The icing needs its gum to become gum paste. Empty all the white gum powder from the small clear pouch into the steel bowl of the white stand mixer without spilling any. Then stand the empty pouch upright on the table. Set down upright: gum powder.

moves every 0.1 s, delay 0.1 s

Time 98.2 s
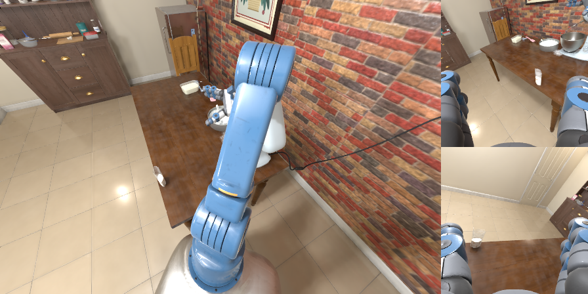C550 R490593379401515496491465593114t500428616i515570617m485570617e522536325 L370584247515520597598512482115t500572616i515429617m485429617e427533180

hold
R498503498500501501500t500505500i500494500m500494500
R494508496500502503500t500511500i500488500m500488500
R489517491500504505500t500511500
R483528486500506507500t500510499i500490499m500490499
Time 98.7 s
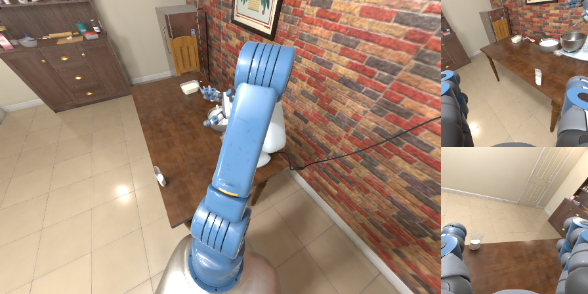C550 R488595378401512499495465594105t500435617i515563618m485563618e522536325 L370584247515520597598512482115t500572616i515429617m485429617e427533180

R478537481499507509500t500510499i500490499m500490499
R475543477497508510500t500502500i500499500m500499500
R474546475495508510500t500511501i500491501m500491501
R474546474494507509500t500503500i500496500m500496500
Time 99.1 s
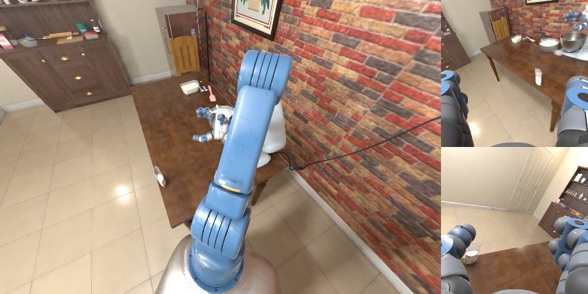C550 R478613369401498510510468594089t500443616i515555617m485555617e524542331 L370584247515520597598512482115t500572616i515429617m485429617e427533180

R473546473494507509500t500506500i500495500m500495500
R472546474493508509500t500514499i500489499m500489499
R472545475492509509500t500502500i500498500m500498500
R471545475492510508500t500498500i500502500m500502500e507569527
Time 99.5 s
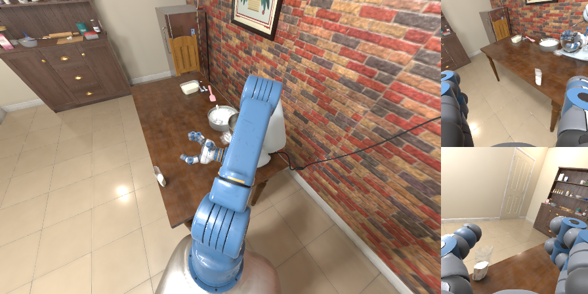C550 R466633357404485523526481595071t500453616i515547618m485547618e528561345 L370584247515520597598512482115t500572616i515429617m485429617e427533180

R471546476492513505500
R471546477491516503500
R471546476491517499500
R471547476490518495500
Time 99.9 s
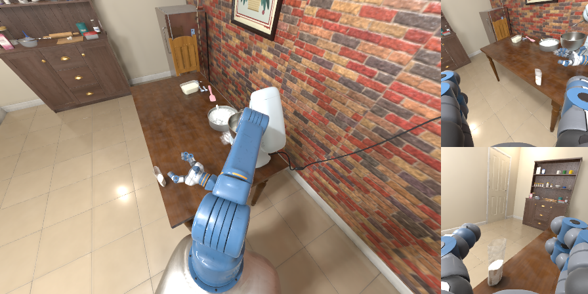C550 R453654347413482545547496588079t500449616i515550618m485550618e528594355 L370584247515520597598512482115t500572616i515429617m485429617e427534180

R474543477490516492500
R479538478490514490500
R485528482492510491500
R490518487494506493500
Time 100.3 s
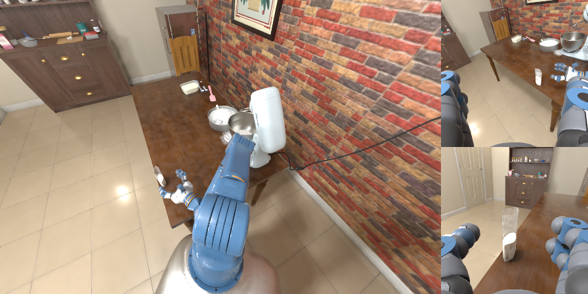C550 R442672337425500566566501575079t500448616i515551618m485551618e521625353 L370584247515520597598512482115t500572616i515429617m485429617e427533180

R495510493497503496500
R499503497499501498500
hold
hold
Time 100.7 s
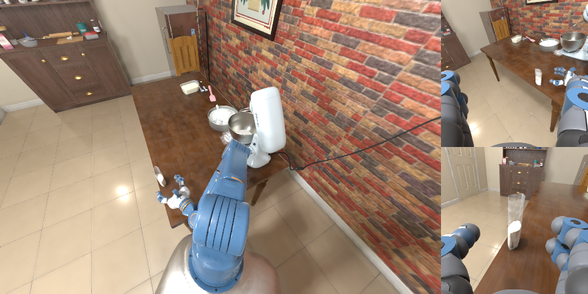C550 R440675334428507569569500572079t500448616i515551618m485551618e517632351 L370584247515520597598512482115t500572616i515429617m485429617e427534180

R500501501
R497505503t500504500i500496500m500496500
R493510507
R487518513i500496500m500496500e495507498
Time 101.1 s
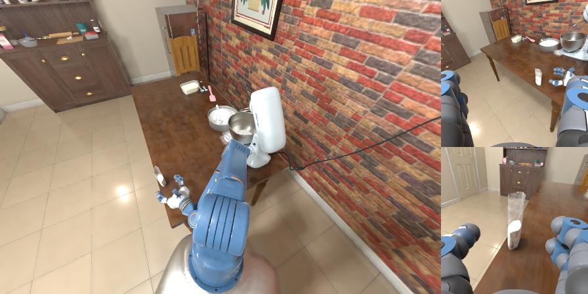C550 R439677335428507569569500573077t500450616i515550618m485550618e517632352 L370584247515520597598512482115t500572616i515429617m485429617e427534180

R482524518t500504500i500495500m500495500
R479526521499499500500t500504500i500495500m500495500
R477525524t500504500m500495500
R479521524t500504500i500495500m500495500
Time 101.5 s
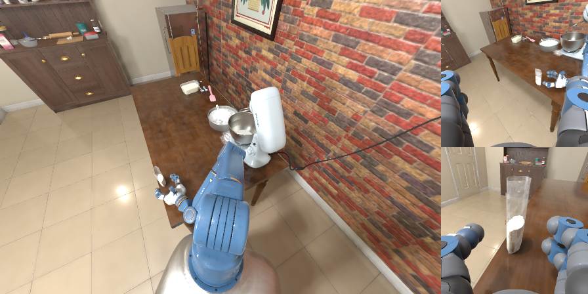C550 R431687344427507568568500573068t500454616i515545618m485545618e513635351 L370584247515520597598512482115t500572616i515429617m485429617e427534180

R482515521t500505500i500495500m500495500
R486509517t500505500i500495500m500495500
R490505512t500505500i500495500m500495500
R494502508t500506500i500495500m500495500
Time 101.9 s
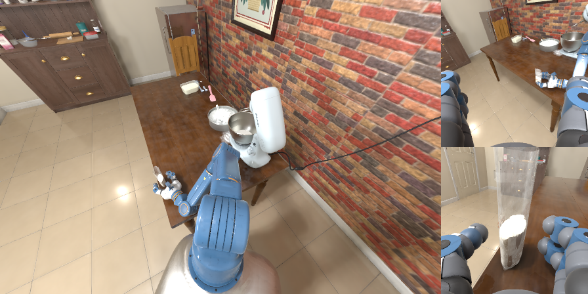C550 R423694353427507568568500573059t500459616i515540618m485540618e507636351 L370584247515520597598512482115t500572616i515429617m485429617e427533180

R497501505t500506500i500495500m500495500
R499500502t500506500i500494500m500494500
Rt500506500i500494500m500494500
Rt500506500i500494500m500494500
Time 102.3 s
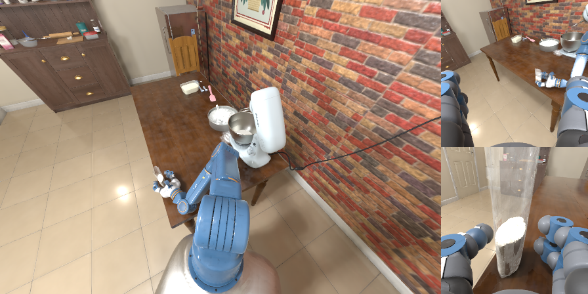C550 R422694354427507568568500573047t500465617i515535618m485535618e505636351 L370584247515520597598512482115t500572616i515429617m485429617e427534180

Rt500506500i500494500m500494500
Rt500507500i500494500m500494500
Rt500507500i500494500m500494500
Rt500507499i500494499m500494499
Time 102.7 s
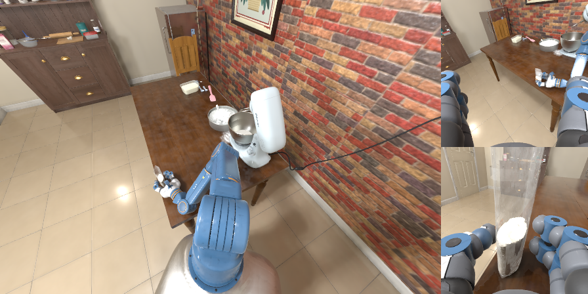C550 R422694354427507568568500573034t500472617i515529618m485528618e506636351 L370584247515520597598512482115t500572616i515429617m485429617e427534180

Rt500507499i500494499m500494499
Rt500501499i500499499m500494499
Rt500502499i500498499m500499499
Rt500505498i500496499m500497499
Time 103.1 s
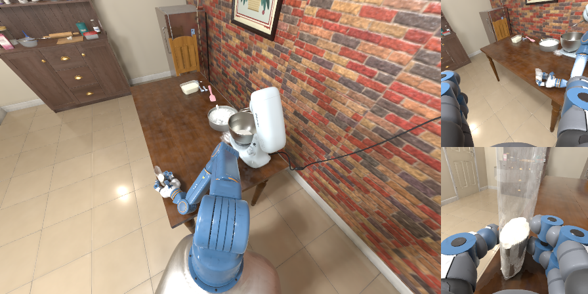C550 R422694354427507568568500573027t500475616i515526618m485524618e506636351 L370584247515520597598512482115t500572616i515429617m485429617e427534180

Ri500495499
Rm500497499
hold
hold
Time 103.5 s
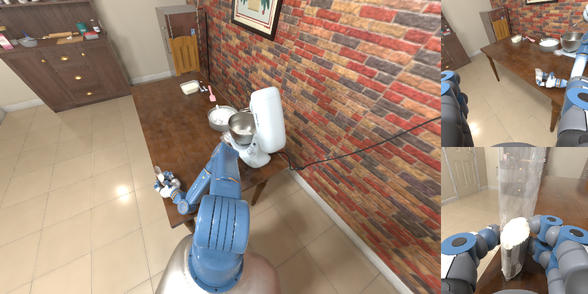C550 R422694354427507568568500573025t500477616i515525618m485524617e506636351 L370584247515520597598512482115t500572616i515429617m485429617e427534180

R500498500
R500493500e504498501
R502485501500501501500
R510475506497505503500
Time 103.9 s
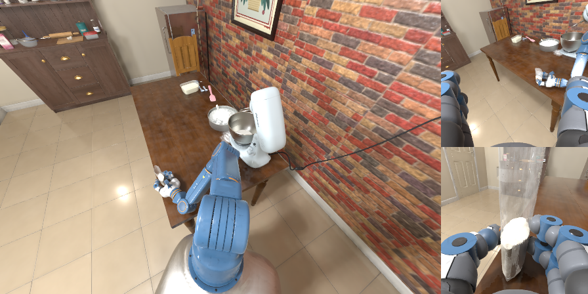C550 R422691355427507568569501573024t500477616i515525618m485524617e507634352 L370584247515520597598512482115t500572616i515429617m485429617e427533180

R518467513494510505500
R527467519493512507500
R534471524493512508500e534481501
R538475527493512508500e537481498
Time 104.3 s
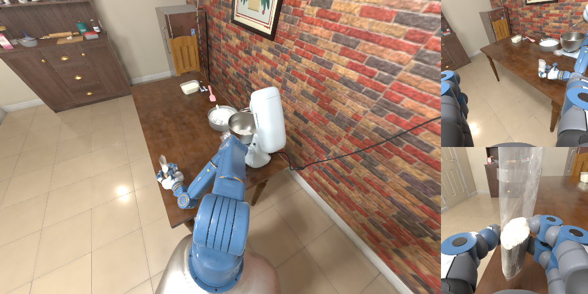C550 R433677362439508579579514560024t500478616i515525618m485524617e518626353 L370584247515520597598512482115t500572616i515429617m485429617e427533180

R540478528494512507500e535479497
R540481528495511507500e532479495
R540482528495510508500e533477493
R541484529495510508500e532479490
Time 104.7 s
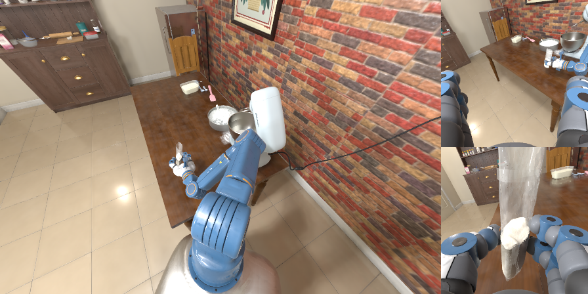C550 R451668375452510587585529544024t500478616i515525618m485524617e534616351 L370584247515520597598512482115t500572616i515429617m485429617e427534180

R542485529496511508500
R542486529496511508500
R541487529496510508500
R542488529496510508500e525482485
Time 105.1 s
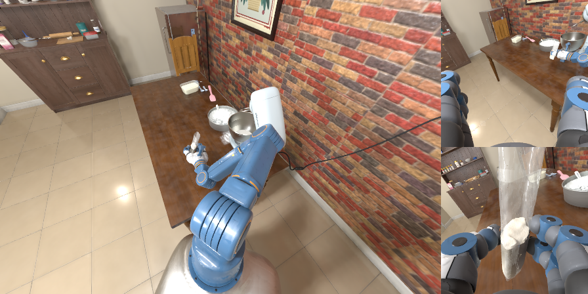C550 R467663386464511592587540530024t500478616i515525618m485524617e543608348 L370584247515520597598512482115t500572616i515429617m485429617e427533180

R543489529497511509500
R543490529497511510500
R542491529497511510500e518487486
R540493527498511509500e516491487
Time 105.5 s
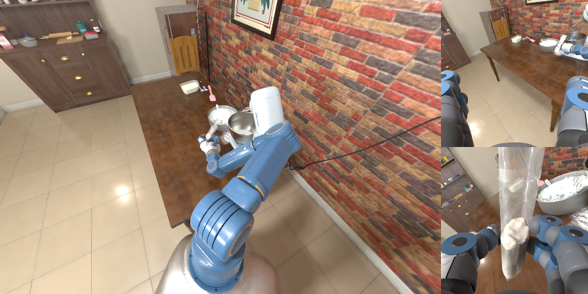C550 R485658399477512597583554513024t500478616i515525618m485524617e553600341 L370583247515520597598512482115t500572616i515429617m485429617e427533180

R537494524498510509500e512494489
R527496518499508507500e509497492
R517497511500505504500
R508498505500502502500
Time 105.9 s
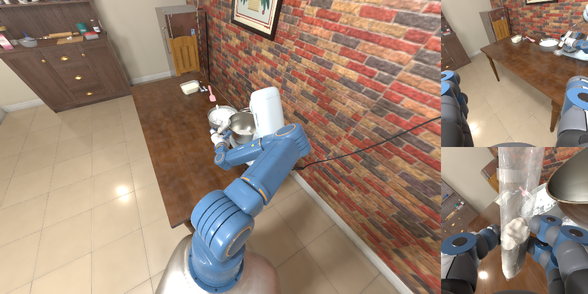C550 R499656409489512599577563501024t500478616i516525618m485524617e559597336 L370584247515520597598512482115t500572616i515429617m485429617e427533180

hold
hold
hold
hold
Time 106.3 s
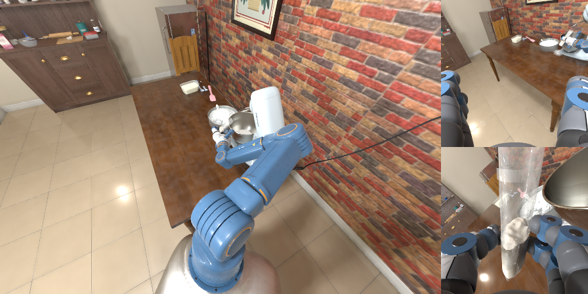C550 R501655410490512599577564500024t500478616i516525618m485524617e560597336 L370583247515520597598512482115t500572616i515429617m485429617e427533180

hold
hold
hold
hold
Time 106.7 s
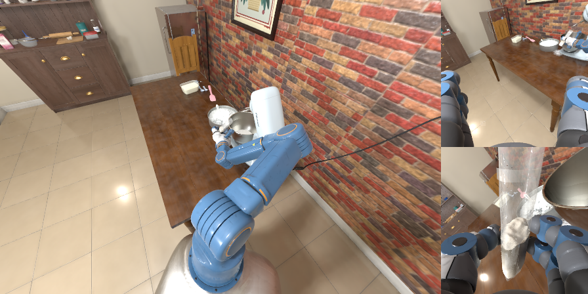C550 R501656409490512599577564500024t500478616i516525618m485524617e560597336 L370583247515520597598512482115t500572616i515429617m485429617e427533180

hold
hold
hold
hold
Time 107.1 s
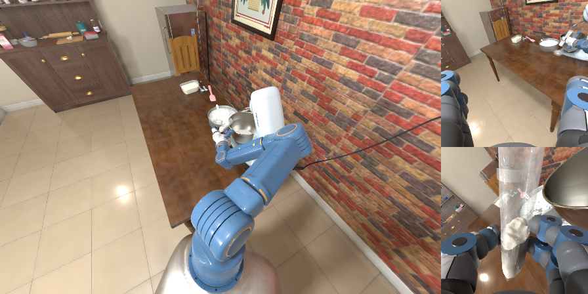C550 R501656409490512599577564500024t500478616i516525618m485524617e560597336 L370583247515520597598512482115t500572616i515429617m485429617e427533180

hold
hold
hold
hold
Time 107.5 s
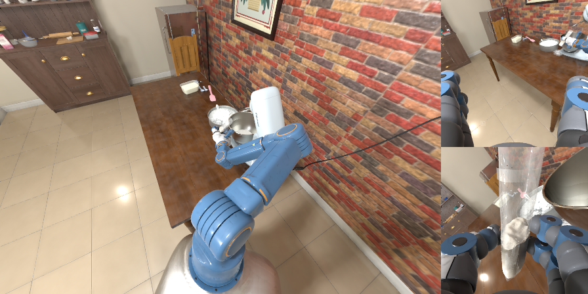C550 R501656409490512599577564500024t500478616i516525618m485524617e560597336 L370583247515520597598512482115t500572616i515429617m485429617e427533180

hold
hold
hold
hold
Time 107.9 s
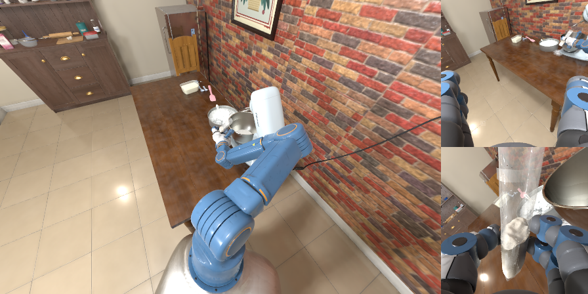C550 R501656409490512599577564500024t500478616i516525618m485524617e560597336 L370583247515520597598512482115t500572616i515429617m485429617e427533180

hold
hold
hold
hold
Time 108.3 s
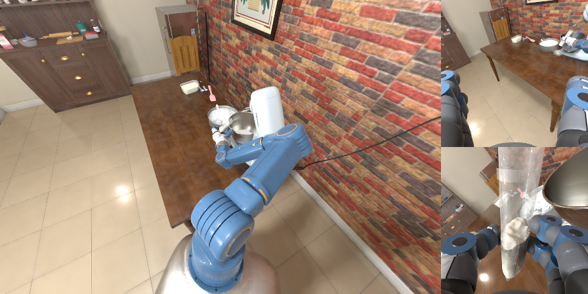C550 R501656409490512599577564500024t500478616i516525618m485524617e560597336 L370583247515520597598512482115t500572616i515429617m485429617e427533180

hold
hold
hold
hold
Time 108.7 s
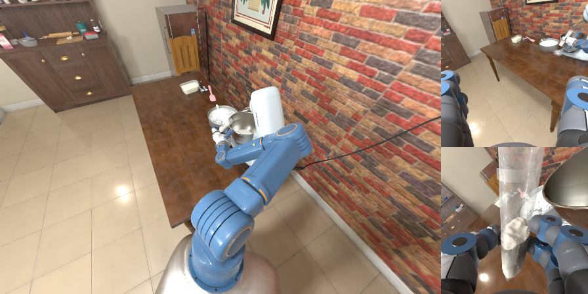C550 R501656409490512599577564500024t500478616i516525618m485524617e560597336 L370583247515520597598512482115t500572616i515429617m485429617e427533180

hold
hold
hold
hold
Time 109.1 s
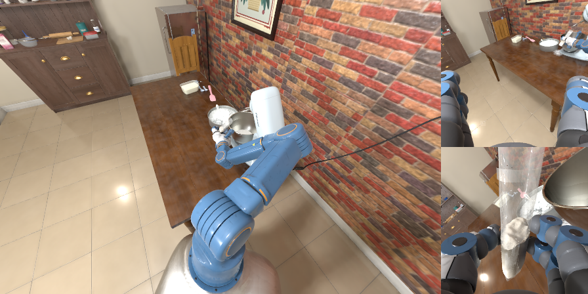C550 R501656409490512599577564500024t500478616i516525618m485524617e560597336 L370583247515520597598512482115t500572616i515429617m485429617e427533180

R500499501499500503500
R501498502499500507500
R502496503498500511500e503496497
R502494505498500515500e498490501
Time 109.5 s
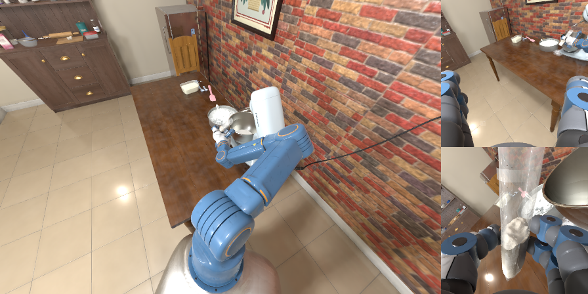C550 R501655410489513599570571499024t500478616i516525618m485524617e561596335 L370584247515520597598512482115t500572616i515429617m485429617e427533180

R502493506498500518500e497485502
R502494506497500519500e496484502
R504493506497500519500e495483502
R505493506497500519500e493483503
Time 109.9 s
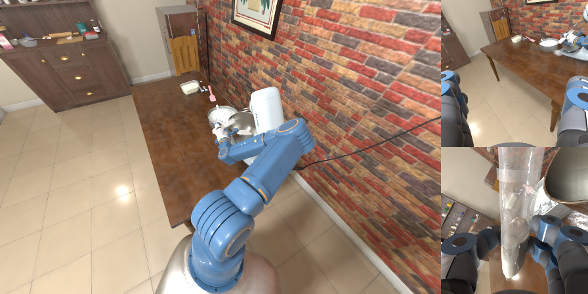C550 R502653413486513598551586496024t500478616i516525618m485524617e559592336 L370584247515520597598512482115t500572616i515429617m485429617e427533180

R505493506497500518500e494483502
R505493505497500518500e493484502
R505492505498500519500e493485502
R506492505498500519500e493485502
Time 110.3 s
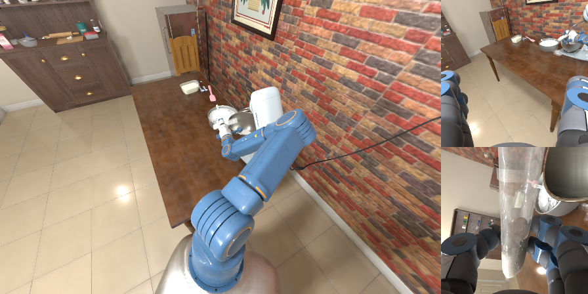C550 R504649416482512598521598492024t500478616i516525618m485524617e556582337 L370584247515520597598512482115t500572616i515429617m485429617e427533180

R506492505497500519500e492485502
R506491504497500519500e494486500
R506491503497500518500e496489499
R506491503497500518500e498490498
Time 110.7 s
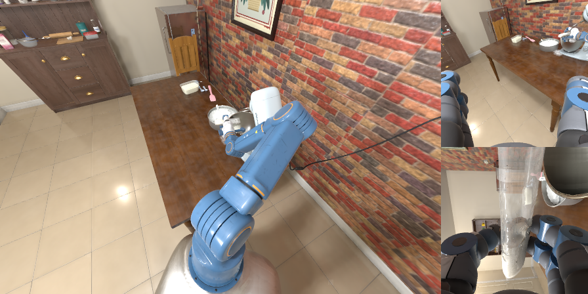C550 R507646417479510597496599489024t500478616i516525618m485524617e554578337 L370584247515520597598512482115t500572616i515429617m485429617e427533180

R506492503498500517500e497492499
R506493502498500516500e497492499
R506493502498500515500e497492499
R506492502498500515500e497491499
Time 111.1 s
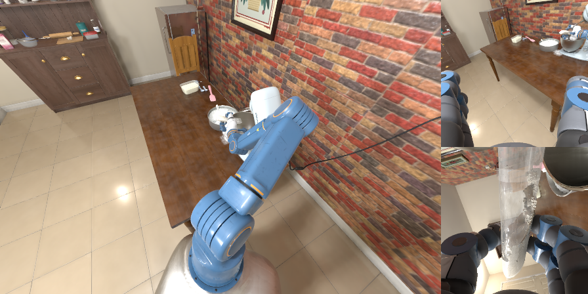C550 R509643418476508597471594485024t500478616i516525618m485524617e552574336 L370584247515520597598512482115t500572616i515429617m485429617e427534180

R506493501498500515500e496492500
R506493501498500514500e495492500
R506493501498500514500e495492500
R507493501498500514500e496493500
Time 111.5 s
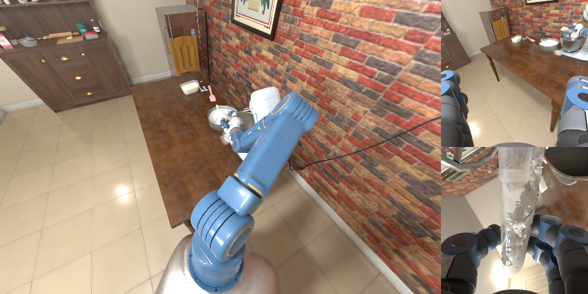C550 R512640419474506597451585482024t500478616i516525618m485524617e551570336 L370584247515520597598512482115t500572616i515429617m485429617e427533180

R508493501498500514500e495493500
R507494501498500514500e495494500
R507495501498500514500e496495500
R507494501498500513500e495495501
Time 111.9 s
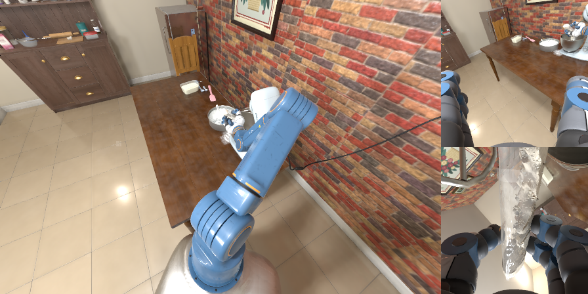C550 R515637419473503596434572479024t500478616i516525618m485524617e549567336 L370584247515520597598512482115t500572616i515429617m485429617e427533180

R507496501499500510500e496496501
R505498500499500507500e497498501
hold
hold
